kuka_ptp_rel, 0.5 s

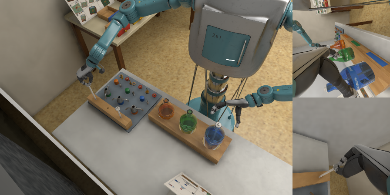R joints 53 66 -62 67 43 -51 62, 516 -617 976, 4 -5 -100, 69 -73 6, 1, tips 15 34 124, 16 57 125, 7 44 66. L joints 51 59 -107 121 -49 -26 33, 355 131 913, 81 -12 -58, 15 99 0, 96, tips 16 19 119, 21 -113 120, 4 -113 122. Torso joints 421. Base. Camera 970 132 1896, -46 -35 -82, -50 86 -9

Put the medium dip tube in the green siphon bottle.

R: PTP_REL {A1 2.71, A2 4.51, A3 2.28, A4 11.35, A5 1.46, A6 -8.61, A7 -0.31}
R: GRIP(0.0)
R: SET_middle({middle_x 0.0, middle_y 1.0, middle_z -1.7})
